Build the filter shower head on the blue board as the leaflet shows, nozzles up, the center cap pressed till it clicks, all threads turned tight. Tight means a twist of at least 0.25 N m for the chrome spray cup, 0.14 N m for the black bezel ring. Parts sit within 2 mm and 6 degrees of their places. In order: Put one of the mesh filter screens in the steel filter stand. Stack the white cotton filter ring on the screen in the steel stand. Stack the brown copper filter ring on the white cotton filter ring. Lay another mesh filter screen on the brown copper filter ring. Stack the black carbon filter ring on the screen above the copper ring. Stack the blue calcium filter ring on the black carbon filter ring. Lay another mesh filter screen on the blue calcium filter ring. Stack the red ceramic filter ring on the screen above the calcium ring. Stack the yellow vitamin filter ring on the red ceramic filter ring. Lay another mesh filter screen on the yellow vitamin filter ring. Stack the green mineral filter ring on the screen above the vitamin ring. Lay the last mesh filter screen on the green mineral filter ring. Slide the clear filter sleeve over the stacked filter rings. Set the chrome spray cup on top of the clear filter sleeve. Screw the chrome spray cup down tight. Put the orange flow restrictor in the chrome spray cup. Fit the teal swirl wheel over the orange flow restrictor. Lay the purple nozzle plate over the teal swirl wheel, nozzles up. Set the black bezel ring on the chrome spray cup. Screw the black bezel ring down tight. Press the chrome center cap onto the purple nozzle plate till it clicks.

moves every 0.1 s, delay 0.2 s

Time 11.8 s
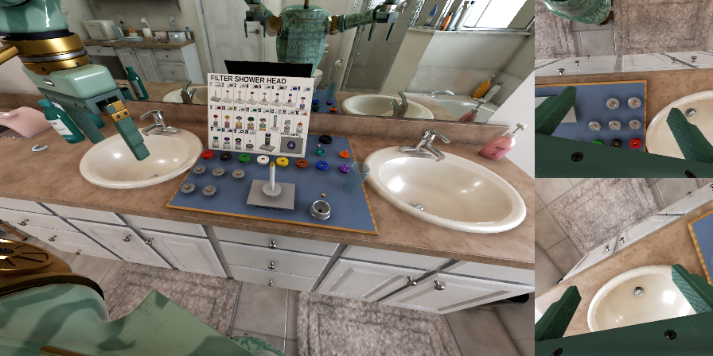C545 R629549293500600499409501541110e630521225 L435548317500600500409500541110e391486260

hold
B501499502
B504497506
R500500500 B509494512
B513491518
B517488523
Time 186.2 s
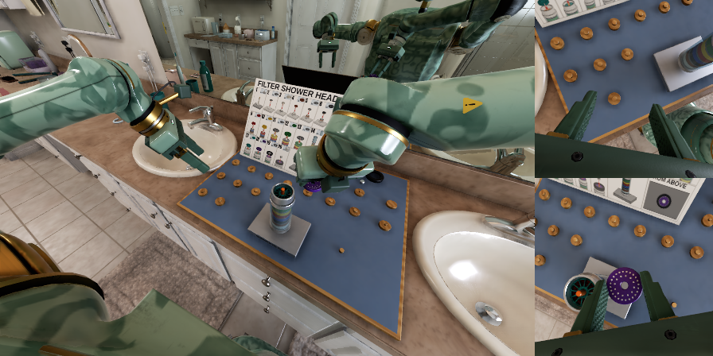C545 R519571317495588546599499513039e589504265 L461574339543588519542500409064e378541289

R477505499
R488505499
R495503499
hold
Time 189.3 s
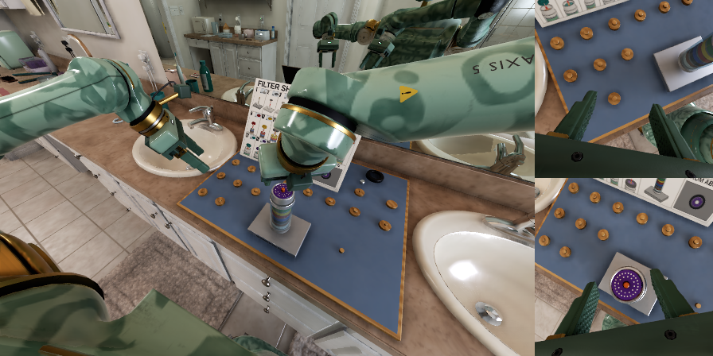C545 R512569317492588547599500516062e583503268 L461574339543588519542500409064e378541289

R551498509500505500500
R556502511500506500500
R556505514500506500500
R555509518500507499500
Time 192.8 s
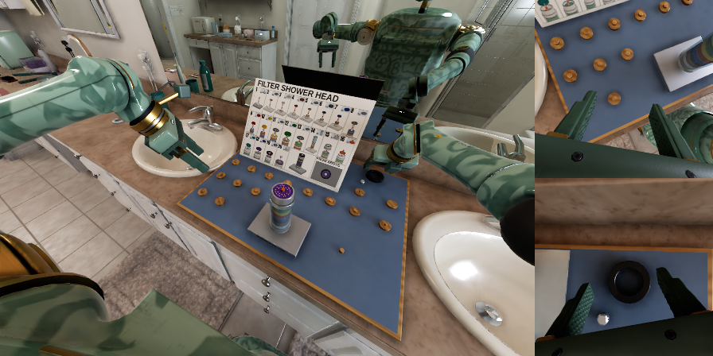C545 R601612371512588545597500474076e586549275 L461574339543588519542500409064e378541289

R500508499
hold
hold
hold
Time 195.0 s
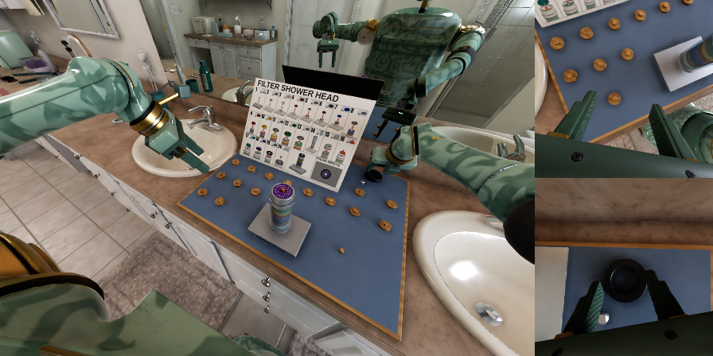C545 R598610369512588545597500475051e593544272 L461574339543588519542500409064e378541289

R500500500
hold
hold
R502502502503500499525
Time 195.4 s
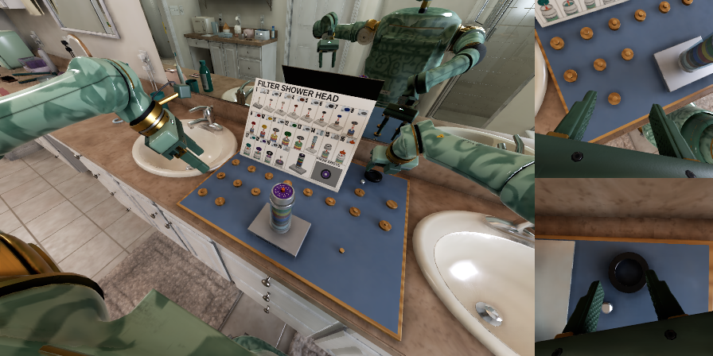C545 R598609368512588545597500475051e594543272 L461574339543588519542500409064e378541289

R504505506506500499500
R505508508508500498500
R505508508509500498500
R504509506507500498500
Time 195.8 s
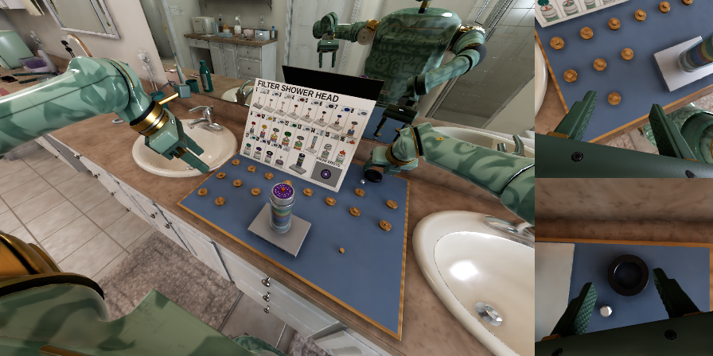C545 R599611369513586550597500475076e595545272 L461574339543588519542500409064e378541289

R503511503504500499500
R501512501
R500511500
R499507500
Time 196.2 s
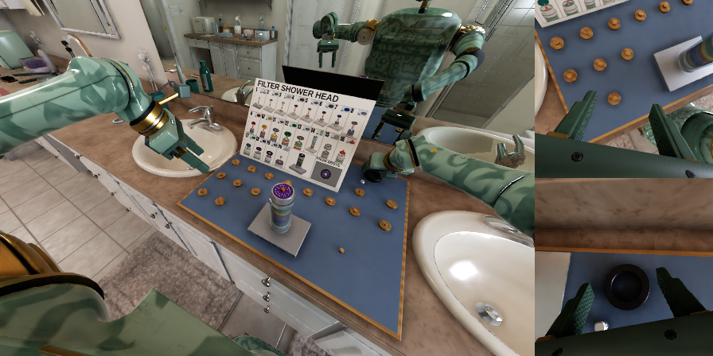C545 R601615372514581557597500475076e595549271 L461574339543588519542500409064e378541289

R500502500
hold
hold
R500499499500500500475
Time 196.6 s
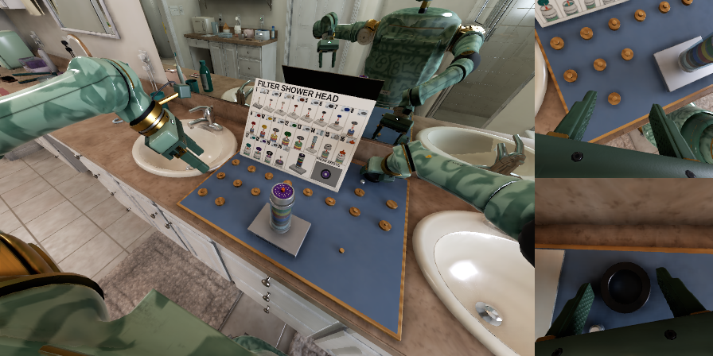C545 R601618372514581557597500475076e594551271 L461574339543588519542500409064e378541289

hold
hold
hold
R499494499
R497484498500500500493
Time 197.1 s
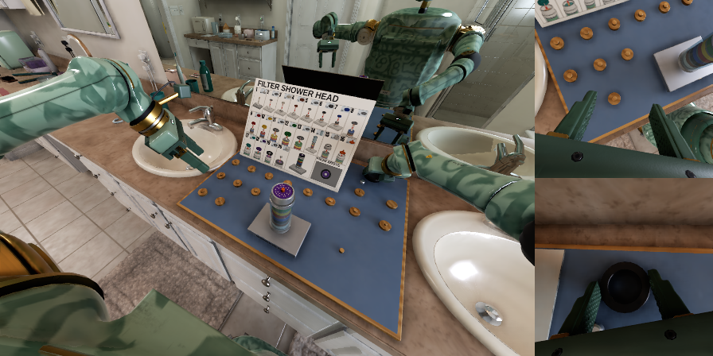C545 R600618372514581557597500475057e594551271 L461574339543588519542500409064e378541289

R490474492500499500504
R478470481500497500500
R469470472500495500500
R464471468500494500500
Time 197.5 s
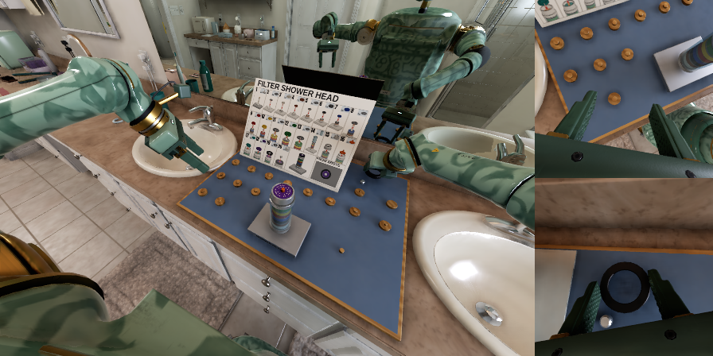C545 R596609368514581558597500477057e600542268 L461574339543588519542500409064e378541289

R463472467499494500500
R462473467499494500500
R462473468499494501500
R462472467499494501500
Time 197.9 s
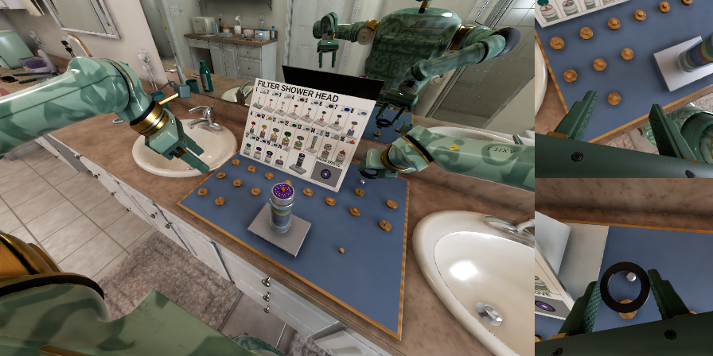C545 R581597355509580559599499485057e608528262 L461574339543588519542500409064e378541289

R462472467499494500500e502473490
R462472467500494500500e500472492
R461473468499494500500
R461474468499494500500
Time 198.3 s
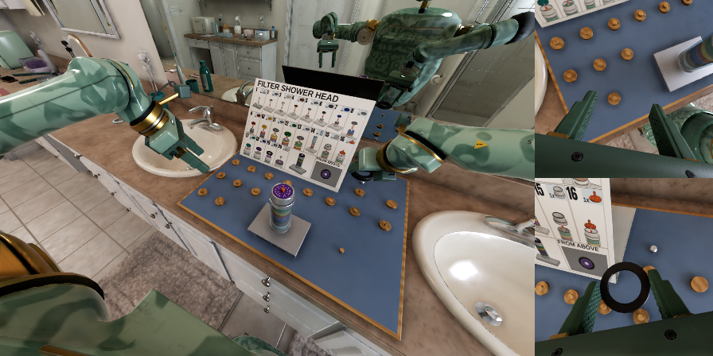C545 R566586342504580559600500494057e609518257 L461574339543588519542500409064e378541289

R459475469499494500500
R456477471500494500500
R452480473500493501500
R450485477499493501500
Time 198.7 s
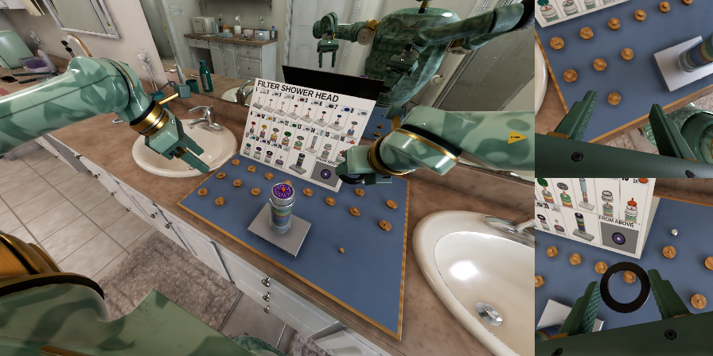C545 R549575329499580559600499502057e606509256 L461574339543588519542500409064e378541289

R448491481499494500500e470486515
R446495485500494500500e465489518
R447498488500494500500e465493518
R452501490500494500500
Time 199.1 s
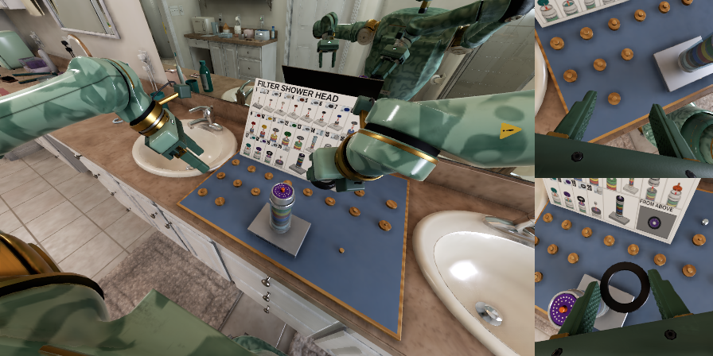C545 R528570320494581559599500511057e595503261 L461574339543588519542500409064e378541289

R462503493500495500500
R474506495
R486505497
R495503499500500501500
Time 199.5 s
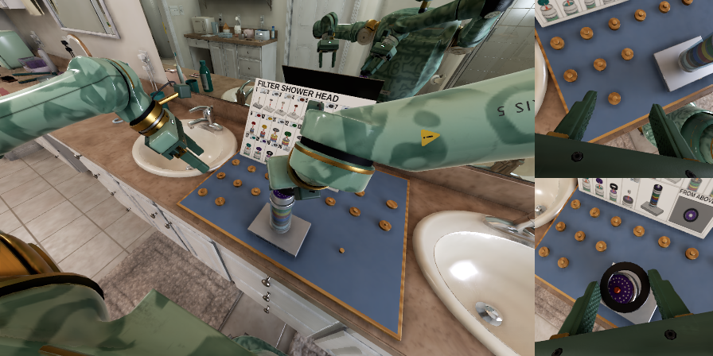C545 R512572317491581558599499517057e583503267 L461574339543588519542500409064e378541289

hold
hold
R500499499
hold
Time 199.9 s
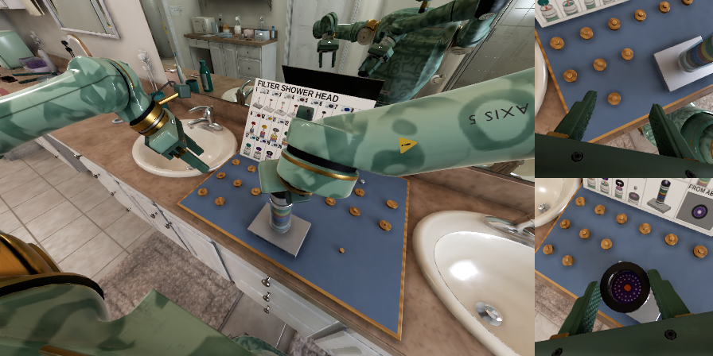C545 R510573317490581558599500517057e582504268 L461574339543588519542500409064e378541289

hold
R501500499
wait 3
R501502500
R501504500
R501506499
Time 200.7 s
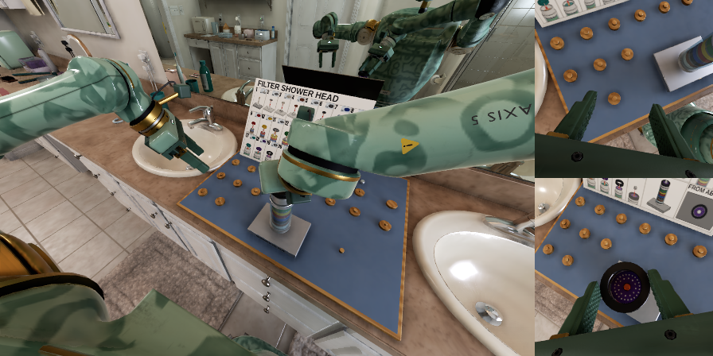C545 R511573317490581558599500517057e582504268 L461574339543588519542500409064e378541289

R500506499
R500504499
hold
R500500500
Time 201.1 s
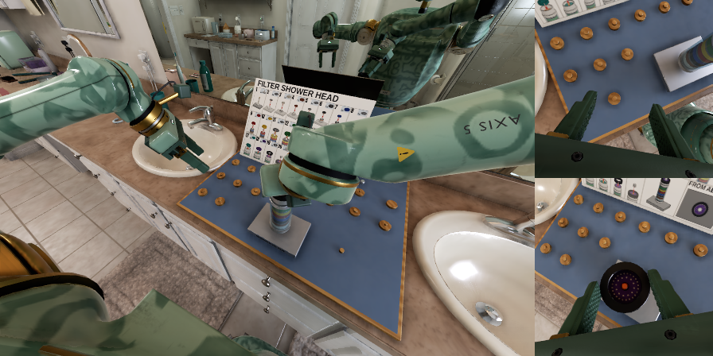C545 R511575317490581558599500517057e582505269 L461574339543588519542500409064e378541289

hold
R500500499500500500521
hold
hold
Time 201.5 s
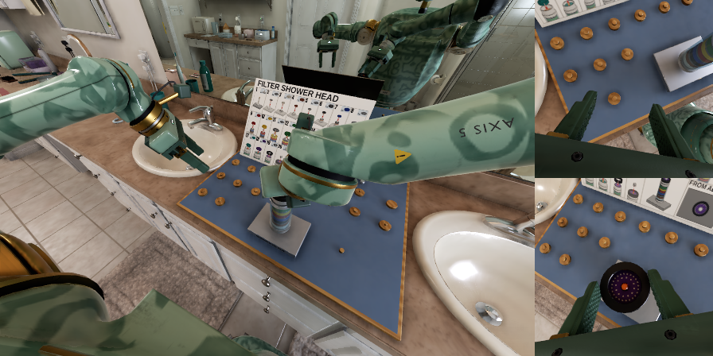C545 R511576317490581558599500517072e582505269 L461574339543588519542500409064e378541289

hold
R500500500499497499500
R499501500493483497500
R499502499487467495500e518505495
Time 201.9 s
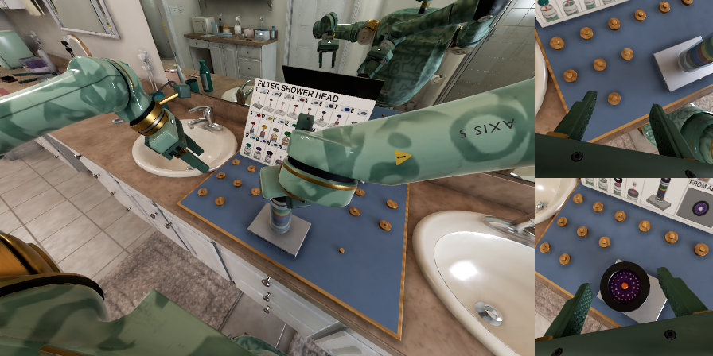C545 R511576317489581557598500519078e583505269 L461574339543588519542500409064e378541289

R500502499484458493500
R500501499485456490500
R499502498486454487500
R498502497488450484500
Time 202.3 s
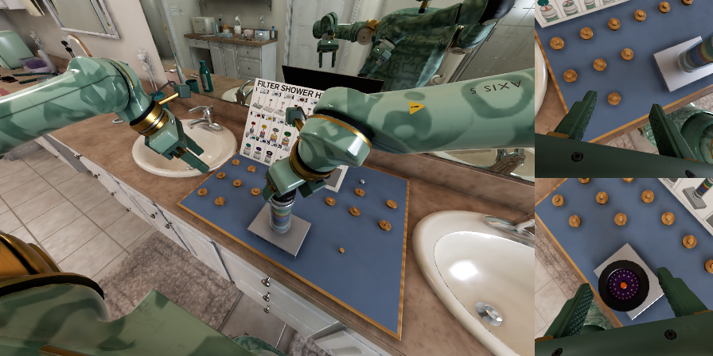C545 R511577317475594525569499572078e587508268 L461574339543588519542500409064e378541289

R500501497490448481500
R501501497494448479500
R501500498498447481500
R501500499501447489500
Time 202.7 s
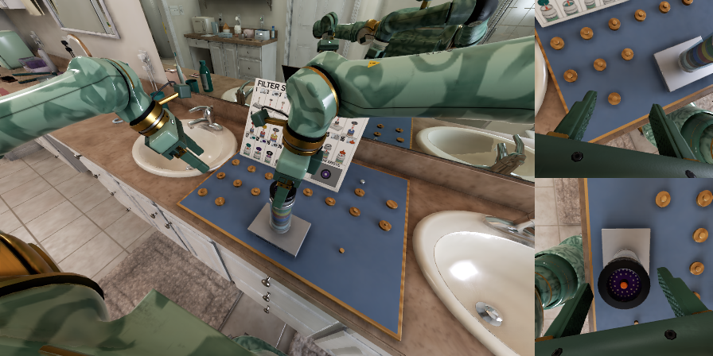C545 R511578316491600502512500599078e573508273 L461574339543588519542500409064e378541289

R501500500501448496500
R501500500501448499500
R500500500501447500500
R500499499500447500500
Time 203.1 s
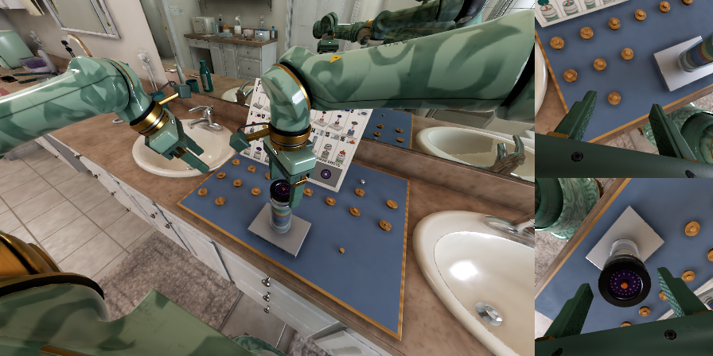C545 R511578316500600500440500580078e568507273 L461574339543588519542500409064e378541289

R501499499500448500500
R501499500500448500500
R500500500500455500500
R500500500500475499500
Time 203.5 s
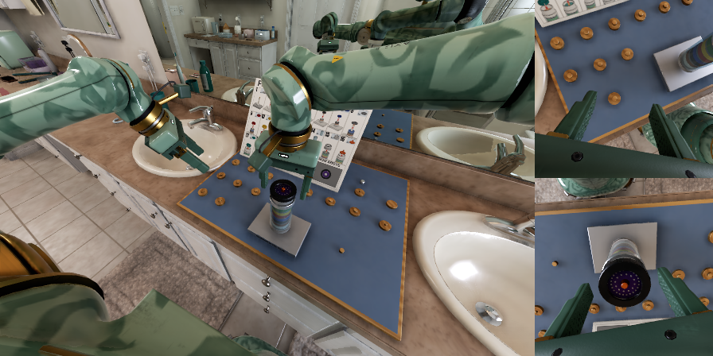C545 R511578316500600500401500517078e569508274 L461574339543588519542500409064e378541289

hold
R500499499
hold
R500499500500500501470
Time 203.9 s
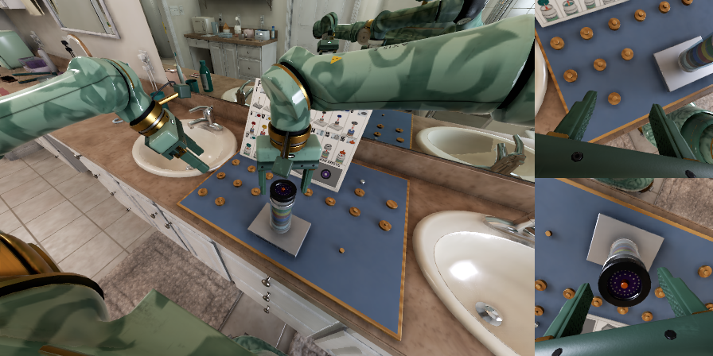C545 R511578316500600500400500495078e568508274 L461574339543588519542500409064e378541289

hold
R501500501500510500500
R501500501500532500500
R501500501500552500500
R501500501500560500500
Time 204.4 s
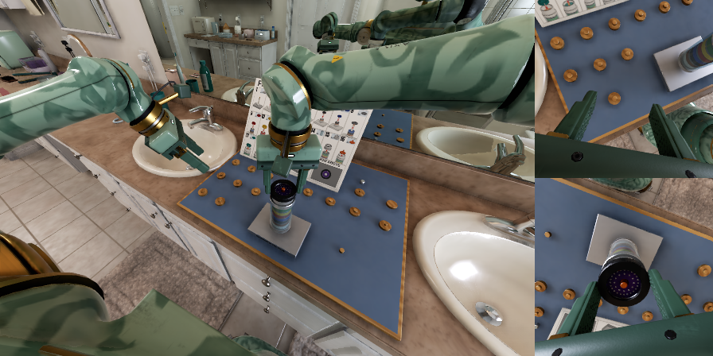C545 R511578316500600500400500505058e569508274 L461574339543588519542500409064e378541289

R501500501500556500500
R501500501500541500500
R501500501500528500500
R502500501500522500500
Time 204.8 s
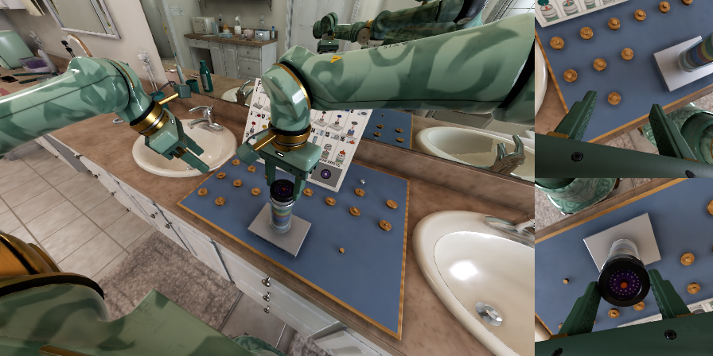C545 R511578316500600500433500574058e568507274 L461574339543588519542500409064e378541289

R502500501500521500500
R502500501500521500500
R501500501500527500500
R501500501500542500500
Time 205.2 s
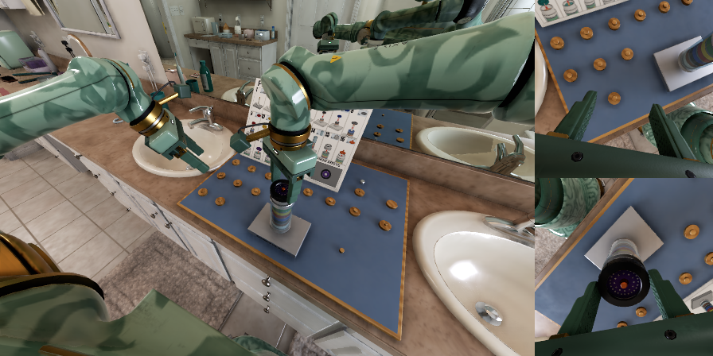C545 R511578316500600500459500591058e568507274 L461574339543588519542500409064e378541289

R501500501500555501500
R502500501500561501500e498496499
R502500501500562501500
R501500501500562500500
